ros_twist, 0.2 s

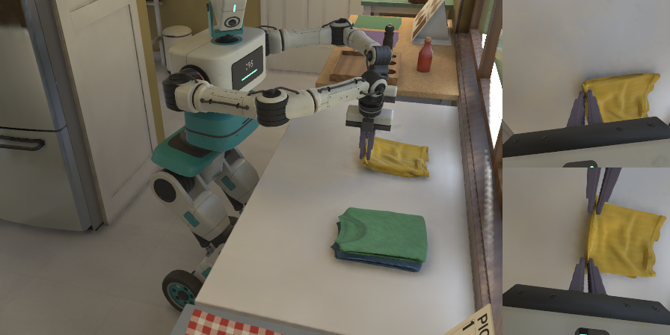R 545 15 808, -4 17 -99, 98 19 -1, 8. L 521 143 810, 4 -21 -98, 98 19 0, 7. Base. Camera 888 -1305 1601, -42 74 -53, 88 48 -3

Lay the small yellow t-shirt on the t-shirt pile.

right_twist: {linear: {x: 0.009, y: -0.001, z: 0.094}, angular: {x: 0.00, y: 0.00, z: 0.00}}
right_gripper: {position: 0.006}
left_twist: {linear: {x: 0.004, y: 0.005, z: 0.093}, angular: {x: 0.00, y: 0.00, z: 0.00}}
left_gripper: {position: 0.000}
cmd_vel: {linear: {x: 0.000, y: 0.000}, angular: {z: 0.00}}
